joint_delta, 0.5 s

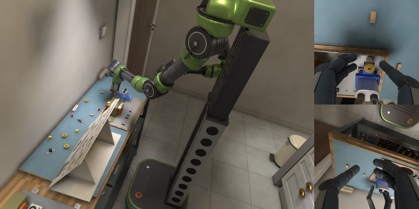R joints -14 -43 127 -50 -66 -79, 288 -263 142, 34 0 -94, -38 92 -14, 29, tips 0 -24 145, 12 22 146, -12 22 147. L joints -33 22 61 37 -64 111, 511 -129 78, 0 0 -100, 0 -100 0, 48, tips 0 37 147, 12 -29 146, -12 -28 147. Torso joints 832. Base. Camera 134 1051 1021, 6 -78 -62, -95 -24 21

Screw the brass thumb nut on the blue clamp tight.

R501501499500500499501t500500500i500501501m500501501 L500510484504492499487t500489499i500505500m500505500 B500500500
